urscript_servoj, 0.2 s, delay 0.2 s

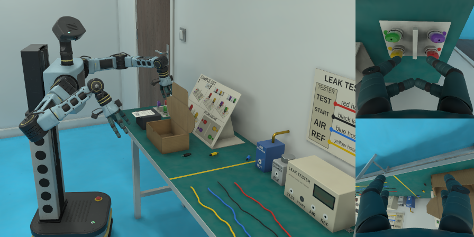R joints -47 61 74 140 77 -93 -69, 363 -422 168, 51 -9 -86, 3 100 -9, 112, tips 19 -66 131, 19 66 131, -19 66 131, -19 -66 131. L joints 87 43 -81 84 75 -90 -30, 586 248 96, 21 8 -97, -36 93 0, 49, tips 19 30 131, 19 -34 131, -19 -7 108, -19 7 108. Torso joints 577. Base. Camera 504 -2026 831, 6 93 -36, 100 -6 1
servoj([-0.8116, 1.0733, 1.2831, 2.4415, 1.3479, -1.6236, -1.2113]) # right
rq_move(0) # right
set_thumb([0.019, -0.066, 0.131]) # right
set_index([0.019, 0.066, 0.131]) # right
set_middle([-0.019, 0.066, 0.131]) # right
set_ring([-0.019, -0.066, 0.131]) # right
servoj([1.5148, 0.7560, -1.4078, 1.4634, 1.3157, -1.5784, -0.5199]) # left
rq_move(144) # left
set_thumb([0.019, 0.030, 0.131]) # left
set_index([0.019, -0.034, 0.131]) # left
set_middle([-0.019, -0.007, 0.108]) # left
set_ring([-0.019, 0.007, 0.108]) # left
set_torso([0.577])
set_base([0.000, 0.000, 0.0000])

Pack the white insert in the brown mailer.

servoj([1.4723, 0.7621, -1.4207, 1.4675, 1.2902, -1.5332, -0.5144]) # left
set_thumb([0.019, 0.031, 0.131]) # left
set_middle([-0.019, -0.005, 0.107]) # left
set_ring([-0.019, 0.005, 0.107]) # left
set_base([0.000, 0.000, -0.0001])
